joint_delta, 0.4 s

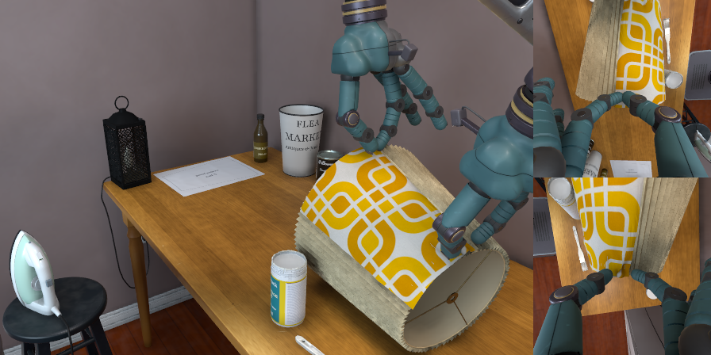R joints 18 56 -7 56 8 62 -22, 866 -411 282, 12 33 -94, 99 -9 9, 40, tips 0 -35 232, 37 164 206, 0 32 235, -37 163 208. L joints -17 70 11 42 -25 69 23, 905 -152 380, 10 -14 -98, -99 10 -12, 0, tips 0 13 231, 37 -145 221, 0 -8 234, -37 -146 220. Torso joints 233. Camera 218 -771 662, 52 77 -38, 83 -56 0

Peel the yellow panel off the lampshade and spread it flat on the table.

R500487502523504481502499t500500500i500500500m500500500r500501499 L488499490500491506509539t500522501i500482486m500475501r500481486
